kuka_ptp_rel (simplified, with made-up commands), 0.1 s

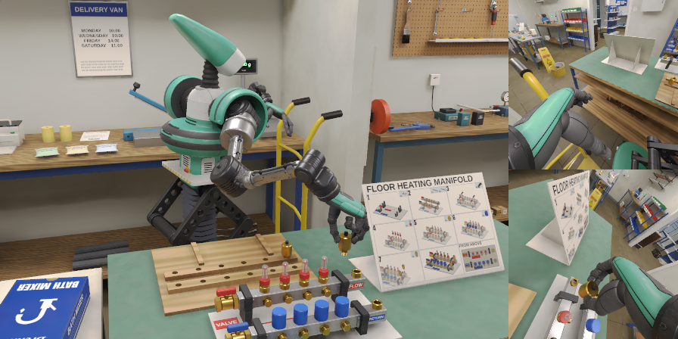R joints -50 42 104 70 80 -91 -49, -4 -772 204, 1 1 -100, 91 -41 0, 25, tips 15 26 124, 24 67 125, 6 66 125, -10 41 57, -22 41 52. L joints 45 45 -33 129 89 -76 27, 336 21 264, -38 -38 -84, -66 75 -3, 96, tips 15 12 123, 21 -106 124, 4 -106 125, -13 -107 122, -28 -104 102. Torso joints 296. Base. Camera -765 -1533 724, 51 80 -31, 84 -54 1

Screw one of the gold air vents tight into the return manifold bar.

R: PTP_REL {A1 0.41, A2 3.71, A3 -1.31, A4 -6.25, A5 -2.43, A6 4.19, A7 1.78}
R: GRIP(10.0)
